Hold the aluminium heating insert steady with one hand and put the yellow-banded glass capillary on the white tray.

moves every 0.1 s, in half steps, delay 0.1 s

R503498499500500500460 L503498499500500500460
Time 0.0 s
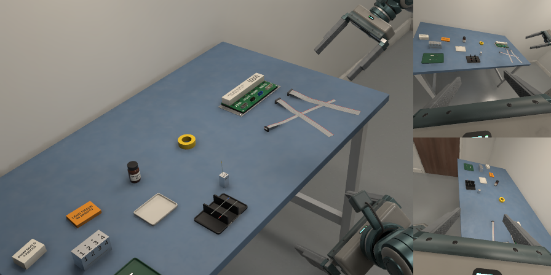C536 R577685583427562470450482585128e694687630 L540678426474555579575460553128e602700330

R499500497500500500460 L499502506499500502460
R491506496499498502460 L496508518499500502460
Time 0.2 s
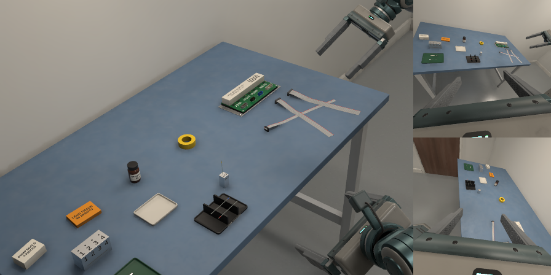C536 R577685583427562470450482585098e694687630 L540678426474555579575460553110e602700330

R477514488497496501460 L488520541496498503460
R460524482495492502460 L480534568495496506460
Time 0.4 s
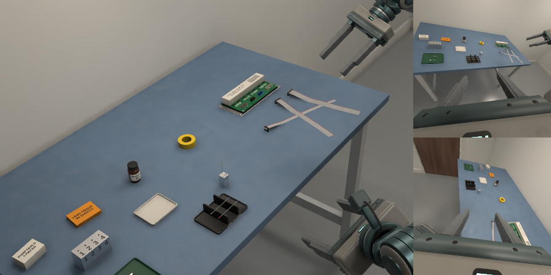C536 R577685583427562470450482585062e694686630 L540679427474555579575461553072e601700330

R440534477492490503460 L473546594494494508500
R423542471489486504463 L468554614491494509500
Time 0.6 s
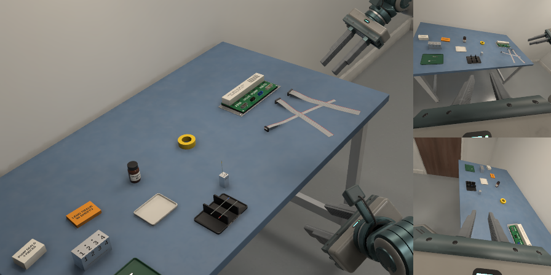C536 R573687582428561467448483584022e692686631 L538682433472556578575462554046e599701332

R411544467489486504500e425492530 L466556622491492509500
R405546466489484504500e415490532 L465554625490492511500
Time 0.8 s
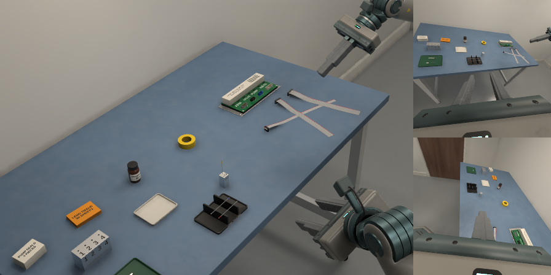C536 R567691579429560463445485582000e688686633 L535687442469557576575465556046e594703337

R405546466489484504500e410488529 L465554628492492512500
R403544465489484504500e408484528 L465552628492492512500
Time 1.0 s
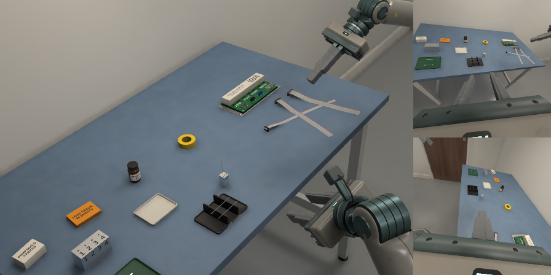C536 R559694577430558458441487580000e682685635 L532691452466559574575469559046e588705343

R403544465488484505500e403484524 L467552629492492512500
R403544465488486505500e403482521 L467552629490492511500
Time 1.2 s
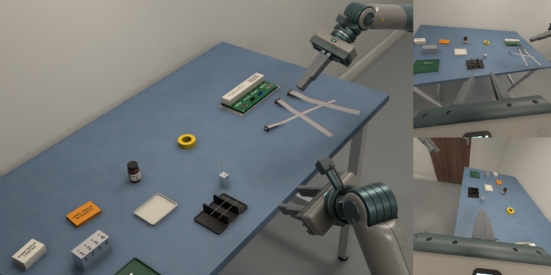C536 R551698574432556453438489578000e675684637 L529695462463559572574472561046e582707350

R403546465487486505500e402480518 L465554628490492511500
R403544465489486504500e394480515 L466554626490492511500
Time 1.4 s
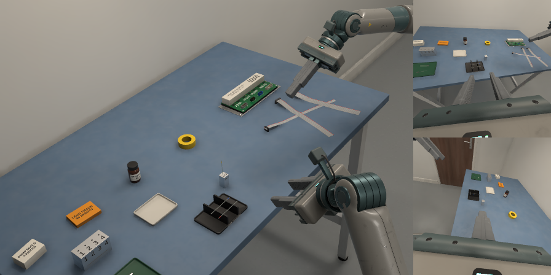C536 R543702572433554448435491575000e667682639 L527700472460560569574476563046e577709358

R405546466489484504500 L465556625492492512500
R406546464489484504500 L465556624492492512500
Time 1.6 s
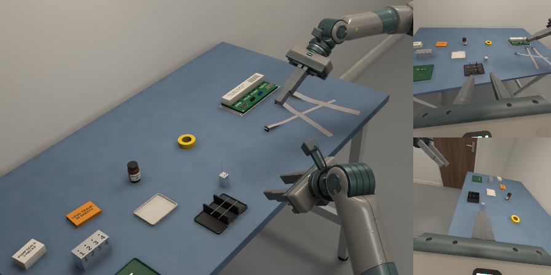C536 R536706569435551444432493573000e659681640 L524704482457561567573480565046e572710367

R407550463488486505500 L464558623490492511500
R410552462488486505500 L464560623490492511500
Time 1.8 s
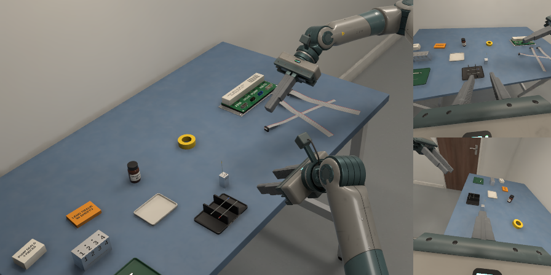C536 R528709566438549439428495569000e651679641 L521709492454561565572483567046e569712376

R413556459488486505500 L462566622490492511500
R417560456489484504500 L461570619490492511500
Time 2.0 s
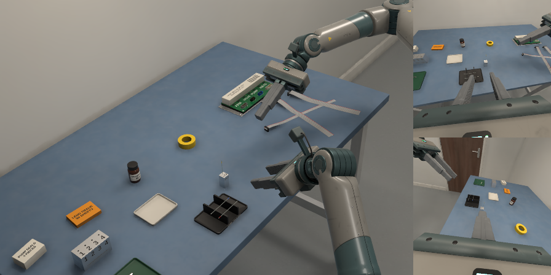C536 R521714563440546435425496566000e642677641 L518714502451562562571487569046e566714386

R424562455489486504500 L460576612492492512500
R433564455489488504510 L457580604492494512500
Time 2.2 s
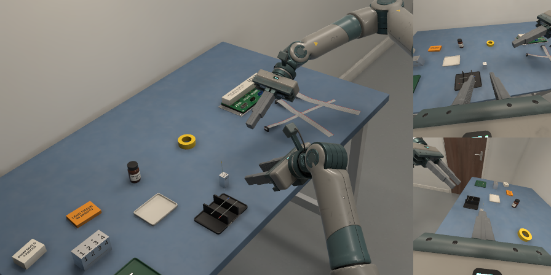C536 R514719560443543430422498563000e633676640 L514719512449562559570491570046e564716395

R446558460491490504509 L460582590493494510500
R460552464494492504500 L464578572493494510500
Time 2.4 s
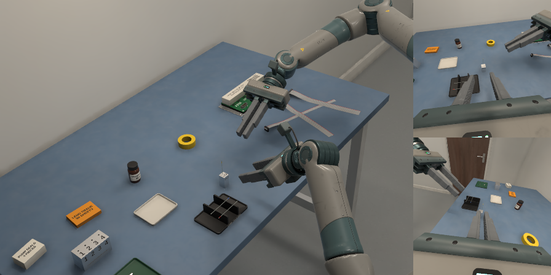C536 R509724557445541427420499560010e624674639 L511726520446562557569495572046e564718404

R474538471495494502500 L471566550
R484526479496496503500 L479550530496496504500
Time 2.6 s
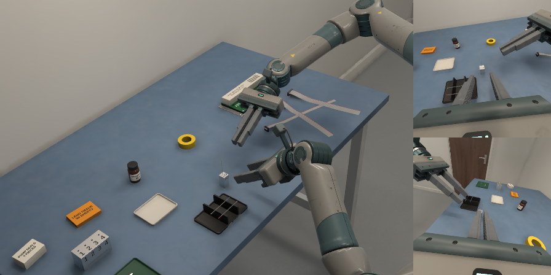C536 R505728554446539425419500558008e617674637 L508732526444562555568498573046e565720411

R492514485497496501500 L487532513
R498506490499498502500 L495516506
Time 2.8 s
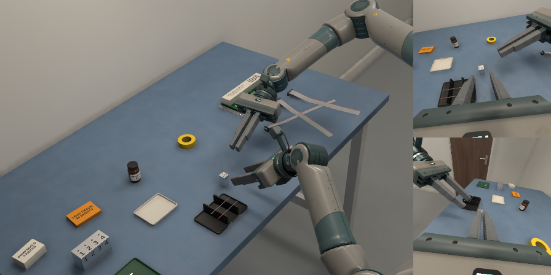C536 R504730553447538424418500557008e614675636 L506736529443562554568499573046e565722414

hold
hold
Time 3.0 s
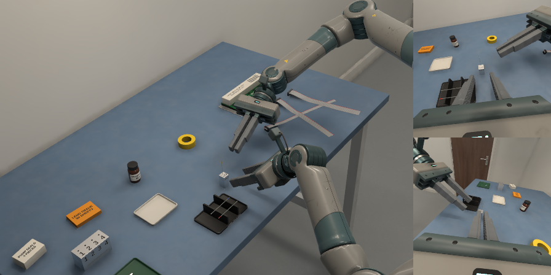C536 R504731552448537423417500556008e612675636 L506737529442562553568500574046e566723415

hold
hold
hold
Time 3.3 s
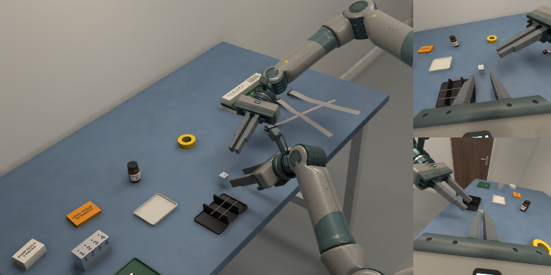C536 R504731552448537423417500556008e612675636 L506737529442562553568500574046e566723416

L502496496
R504494497 L504494496
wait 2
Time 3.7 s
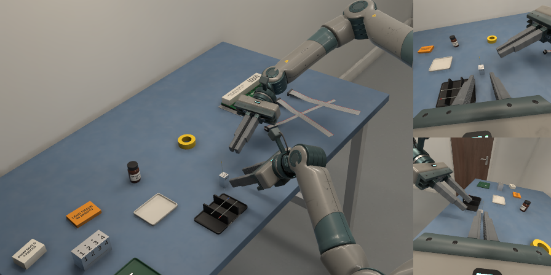C536 R504731552448537423417500556008e612675636 L506737529442562553568500574046e566723415

hold
hold
R495500487 L496504504
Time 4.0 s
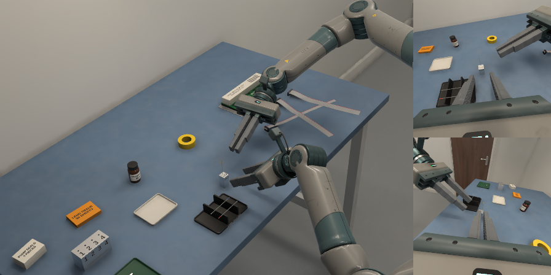C536 R504731552448537423417500556008e612675636 L506737529442562553568500574046e566723415

R486504475 L487514513499498502500
R471510454 L471528526
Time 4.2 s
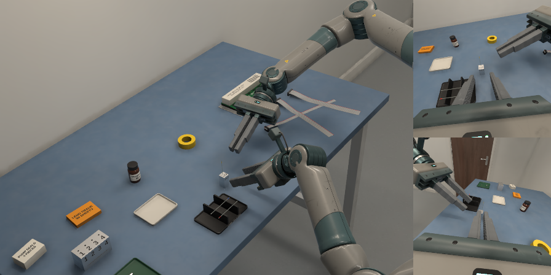C536 R504731551448537423417500557008e612675636 L505737529442562553567500574046e566723415

R460514440e429500472 L457540537
R458512437 L454546539500498500500
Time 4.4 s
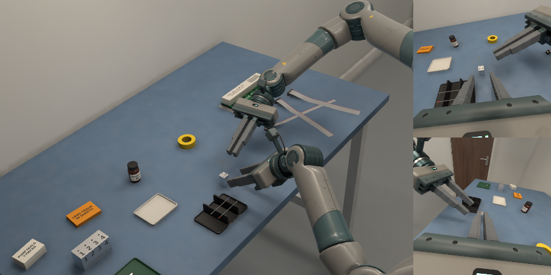C536 R501732548448537423417500556008e609675634 L503740532441562553567500574046e566723417

R464508442 L456542539500498500488
R474502458 L468532529
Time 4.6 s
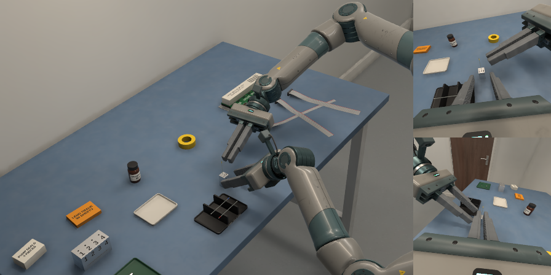C536 R497733543448537423417500556008e604675632 L499744535441562552567500574046e566723421

R486498471 L479522521
hold
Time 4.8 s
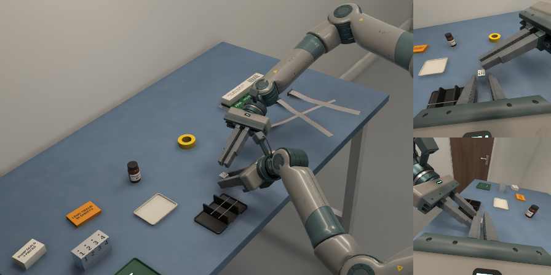C536 R495734540448537423417500556008e600675630 L496747538441562552566500575034e567723425

R498496490
L500500500
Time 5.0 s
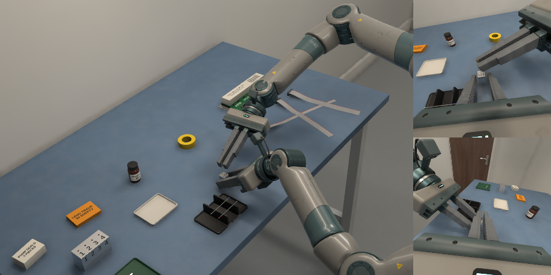C536 R495734538448537423417500556008e598675630 L495748539441562552566500575034e567723426

L501498498502500501482
hold
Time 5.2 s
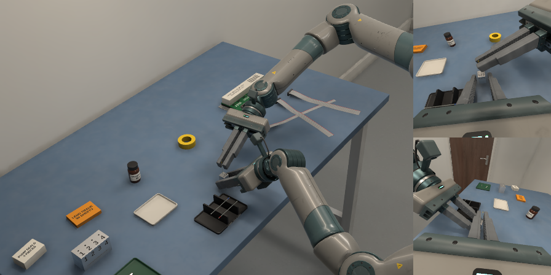C536 R494734538448537423417500556008e598675629 L495748539441562552566500575021e567723427

hold
hold
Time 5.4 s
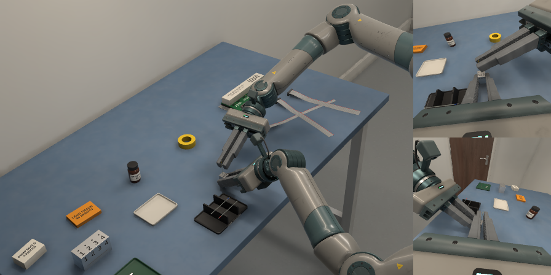C536 R494734538448537423417500556008e598675629 L495748539441562552566500575020e567724426

R503498499500500500497 L503498499500500500496
hold
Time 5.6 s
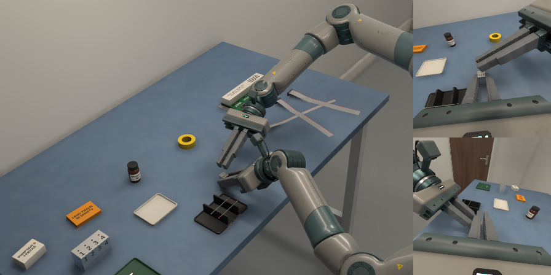C536 R494734538448537423417500556006e598675629 L495748539441561552566500575020e567724426

hold
hold
R504492497
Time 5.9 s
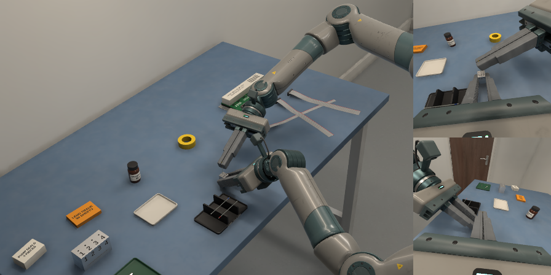C536 R494734538448537423417500556001e598675629 L495748539441562552566500575019e567724426

R504486497
R504476497
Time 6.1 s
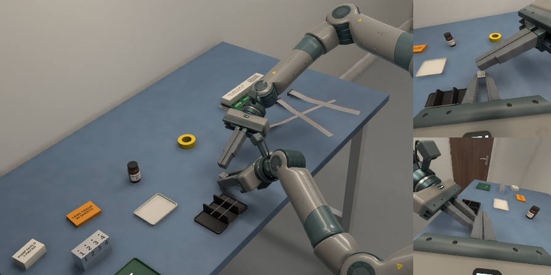C536 R494734538448537423417500556001e598675629 L495748539441562552566500575019e567724426

R501466498
R501456498
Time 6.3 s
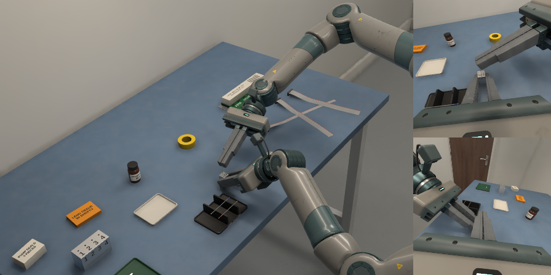C536 R494732538448537423418500557001e598675630 L495748539441562552566500575019e567724426

R501450498
R504456497
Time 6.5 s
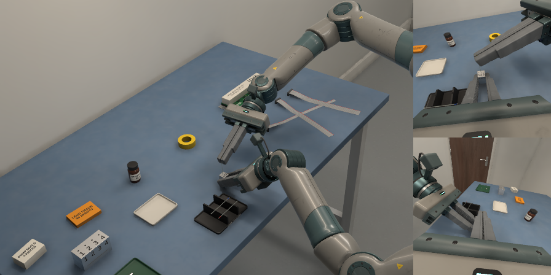C536 R494729538448537423417500556001e598673630 L495748539441562552566500575019e567724426

R504464497
hold
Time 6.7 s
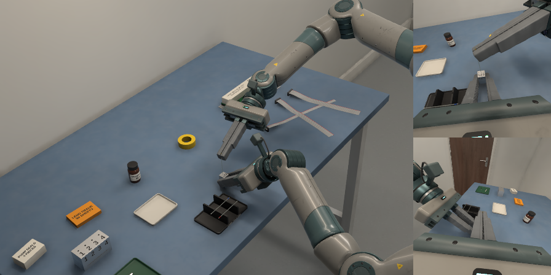C536 R494725538448537423417500556001e599671630 L495748539441562552566500575019e567724426

hold
hold
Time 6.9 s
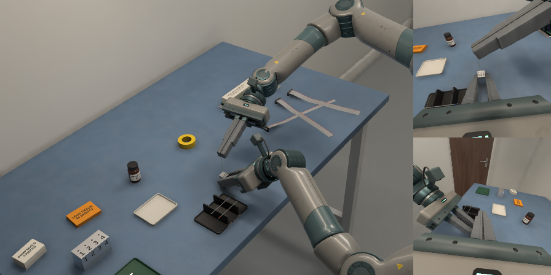C536 R494724538448537423417500557001e599670630 L495748539441562552566500575019e567724426

hold
R499494497504496502500
R494494495507492504500
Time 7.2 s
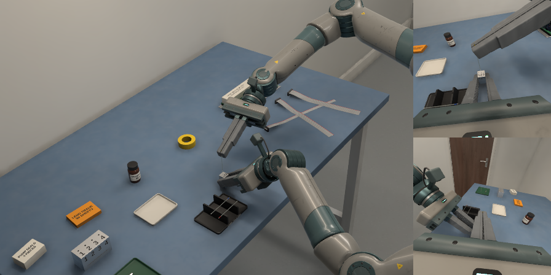C536 R494724538448537423417500556001e599670630 L495748539441562552566500575019e567724426

R487492489513482509500
R480492486520476514500
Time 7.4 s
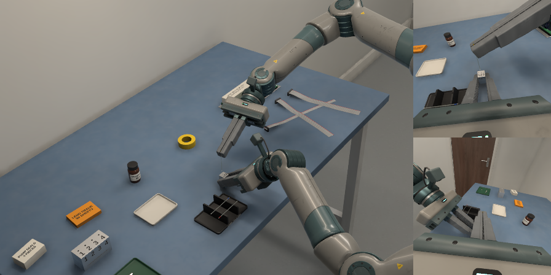C536 R494723538449538423416498554001e599669630 L495748539441562552566500575019e567724426

R475490483525468517500
R471492481528466520500
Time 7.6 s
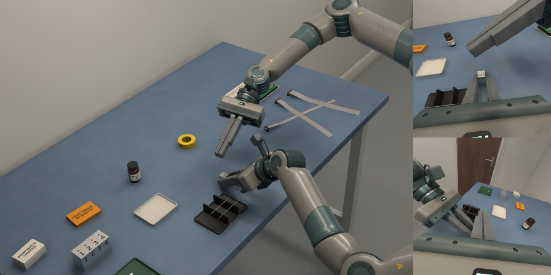C536 R492723537453541422413492548001e596668628 L495748539441562552566500575019e567724426

R470494480530464520500
R470498480530462520500e432480453
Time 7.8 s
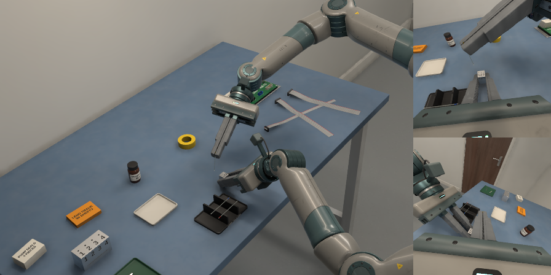C536 R490722535458544420409484539001e592667626 L495748539441562552566500575019e567724426

R468498480530462520500e428476447
R468502480530462521500
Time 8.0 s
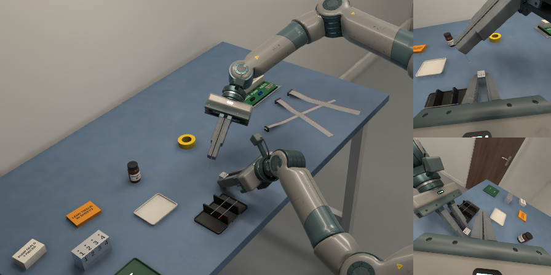C536 R487723534464549420407476527001e587665623 L495748539441562552566500575019e567724426

R468504480530462521500
R469504482530462521500
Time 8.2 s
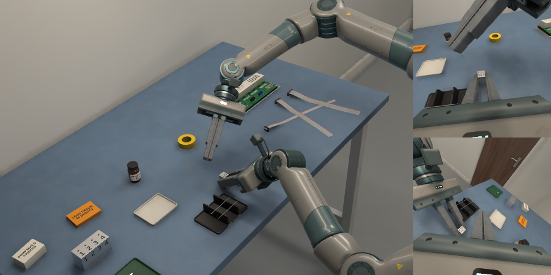C536 R484723533470553421406469515001e582663619 L495748539441562552566500575019e567724426

R469504482530462520500
R469506482532462520500
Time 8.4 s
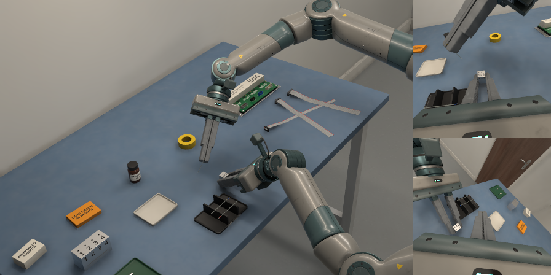C536 R482723531475558422407463503001e577662615 L495748539441562552566500575019e567724426

R470508480532462520500
R470510480530464521500
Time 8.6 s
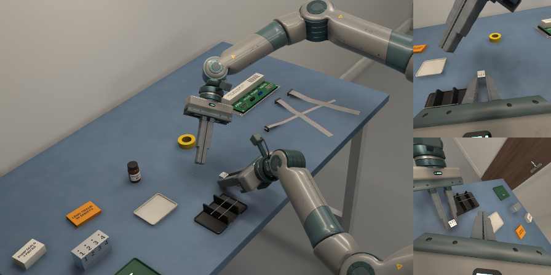C536 R479724530480563425410459490001e572661610 L495748539441562552566500575019e567724426

R470512483530464521500
R470512483530462521500
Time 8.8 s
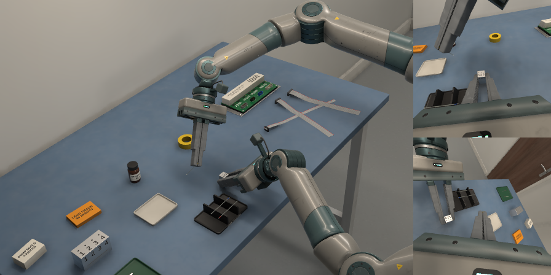C536 R476725529483568428414455477001e568660605 L495748539441562552566500575019e567724426

R470512483530462521500
R470512483530462520500e447492422
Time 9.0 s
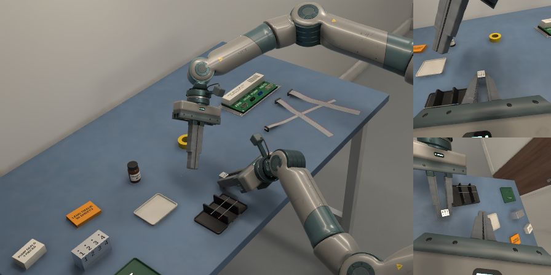C536 R474726528487572432419452465001e564660600 L495748539441562552566500575019e567724427

R470514483532462520500e451492422
R470514485531462522500e454488421
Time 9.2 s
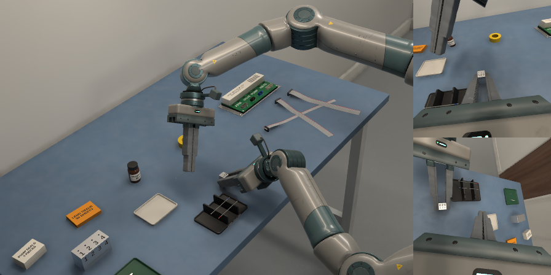C536 R471728526489577437426451453001e560659595 L495748539441562552566500575019e567724427

R470516485531462522500e458494423
R471516486530464521500
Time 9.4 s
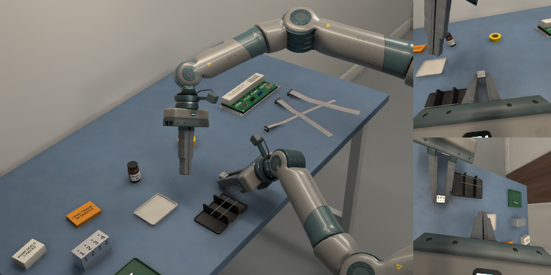C536 R469729525491582443435452441001e556658589 L495748539441562552566500575019e567724427

R472518484530464520500
R472518484530464520500
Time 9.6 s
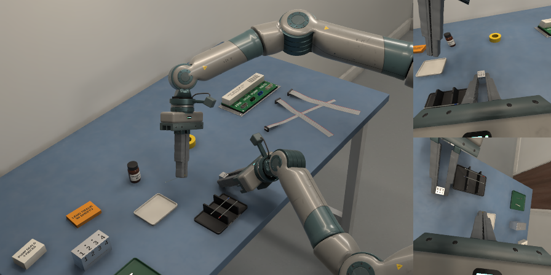C536 R466730524492585449444453431001e553657584 L495748539441562552566500575019e567724427

R472518484531462522500
R473518487531462522500
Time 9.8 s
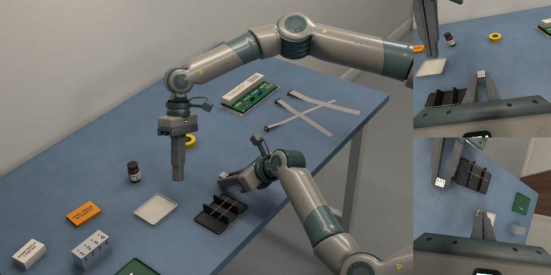C536 R464732523492589455454457423001e551657579 L495748539441562552566500575019e567724427

R473520487531462522500
R475522488530462521500
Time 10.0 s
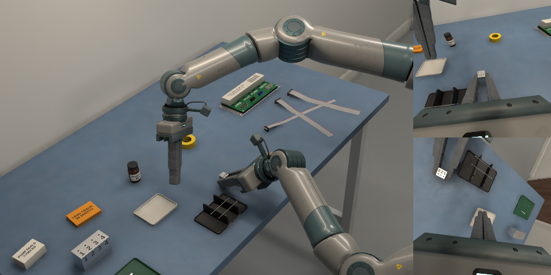C536 R461734522491592462465461415001e549657574 L495748539441562552566500575019e567724427

R476522486530462521500
R476522486530462521500
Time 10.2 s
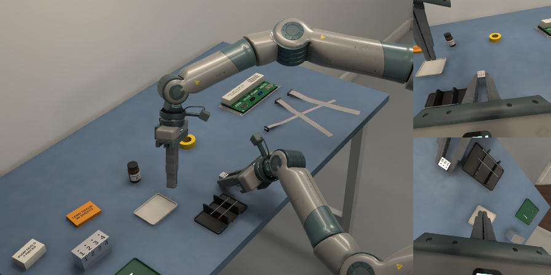C536 R459736521490594468476466409001e547657570 L495748539441562552566500575019e567724427

R476522486531462522500e482518451
R478524487531462522500e483516454
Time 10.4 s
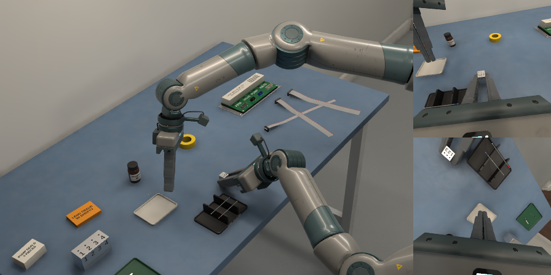C536 R457738520487596474488473405001e546657566 L495748539441562552566500575019e567724427

R478526487530462520500
R479526488530464520500
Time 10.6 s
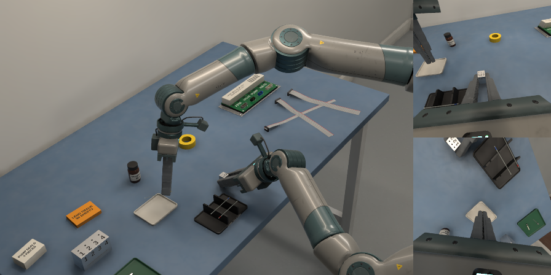C536 R455740519484597481499481402001e545658563 L495748539441562552566500575019e567724427

R483524489527466518500
R487520491522472518500
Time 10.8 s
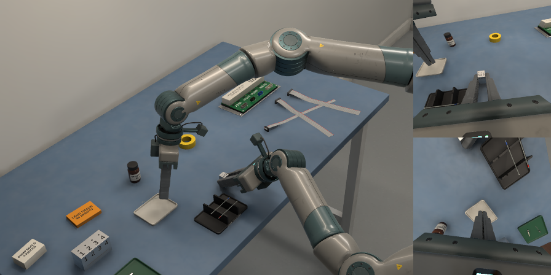C536 R453742518481597487510489401001e544658560 L495748539441562552566500575019e567724427

R492514494518478513500e495516487
R494508495513486511500e496518491
